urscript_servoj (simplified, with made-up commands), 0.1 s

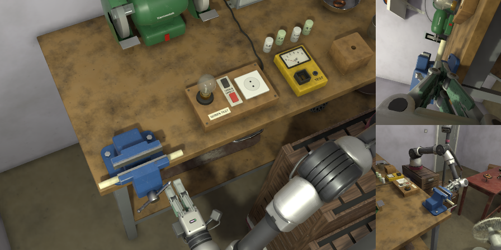R joints -101 68 80 -80 96 58, 379 611 69, 100 0 0, 0 0 -100, 0. Camera -33 811 1294, 41 -23 -88, -43 -90 4
servoj([-1.7700, 1.1869, 1.3916, -1.4042, 1.6721, 1.0147])
rq_move(255)

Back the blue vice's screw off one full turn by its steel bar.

servoj([-1.7703, 1.1738, 1.3924, -1.4126, 1.6762, 1.0074])
